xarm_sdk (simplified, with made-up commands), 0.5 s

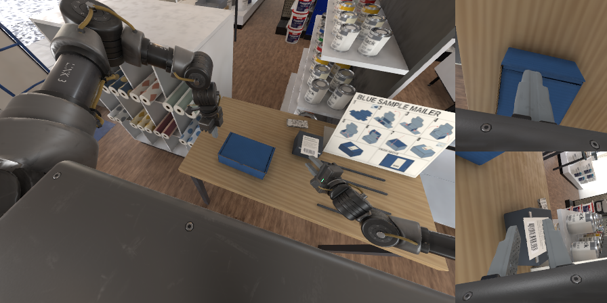R 508 -214 129, 81 43 -38, 41 3 91, 28. L 499 206 155, -2 -10 -99, 99 -11 0, 0. Base. Camera 115 21 689, 50 17 -85, 31 -95 0
right.set_servo_cartesian([507.6, -214.3, 128.6, 112.9, -9.0, 114.3])
right.set_gripper_position(218)
left.set_servo_cartesian([498.7, 206.3, 154.9, -179.8, 5.9, 83.4])
left.set_gripper_position(0)
base.move(0.0, 0.0, 0.0)

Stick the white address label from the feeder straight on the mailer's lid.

right.set_servo_cartesian([542.7, -253.3, 85.3, 98.9, -4.3, 113.1])
right.set_gripper_position(194)
left.set_servo_cartesian([499.0, 206.9, 154.5, -179.8, 6.0, 83.4])
base.move(-0.2, 0.0, 0.0)
